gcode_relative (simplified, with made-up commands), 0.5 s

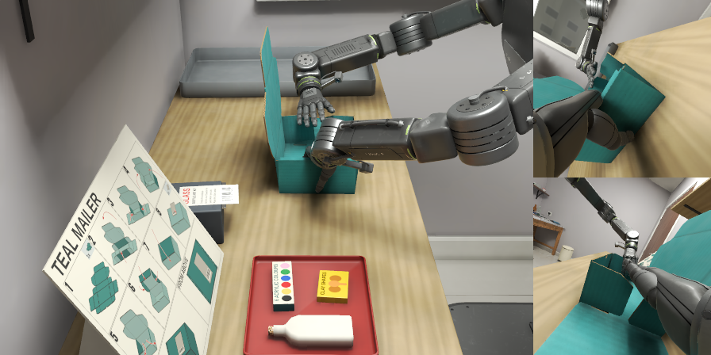R 520 -123 34, -27 47 -84, 14 88 45, 25, tips 46 87 62, 22 121 81, 3 129 86, -15 121 82, -33 104 71. L 538 124 24, 25 -17 -95, 8 98 -16, 14, tips 13 -26 104, 17 -53 106, 3 -53 105, -10 -53 103, -23 -54 92. Camera 569 1424 719, 5 -88 -46, -100 -5 -3

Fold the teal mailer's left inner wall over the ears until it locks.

T1 G91 G1 X-7.9 Y0.4 Z-4.9
T2 G91 G1 X0.0 Y0.1 Z0.0 A0.0 B0.0 C0.0 S0.0
T2 M100 (ring) -0.2 -1.1 0.2
